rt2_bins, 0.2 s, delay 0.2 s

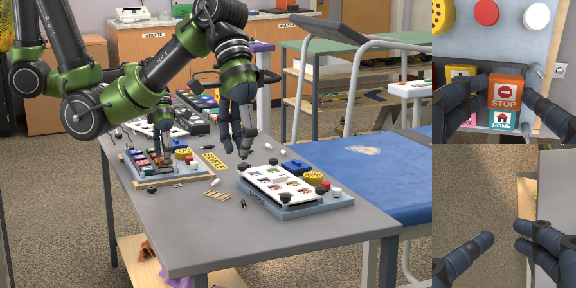R 378 -547 1074, 0 0 -100, -4 100 0, 20, tips 0 -19 145, 12 18 147, -12 18 147. L 380 68 863, 0 3 -100, -1 -100 -3, 31, tips 0 26 145, 12 -23 146, -12 -23 147. Base. Camera 48 -1457 1387, 29 91 -30, 95 -31 -3

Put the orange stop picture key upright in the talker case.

0 128 128 128 128 128 128 214 128 128 128 128 128 128 128 128 128 128 128 124 128 128 128 222 128 128 128 128 128 128 128 128 128 128 128 128
